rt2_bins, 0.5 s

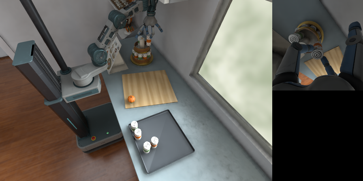R 676 153 1087, -1 0 -100, 2 -100 0, 39, tips 0 -30 157, 118 0 143, 0 28 157, -118 0 143. Base. Camera 177 -813 1683, 22 59 -78, 93 -37 -2

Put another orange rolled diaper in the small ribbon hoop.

0 137 149 129 129 127 125 216 128 128 128 128 128 128 128 128 128 128 128 128 128 128 128
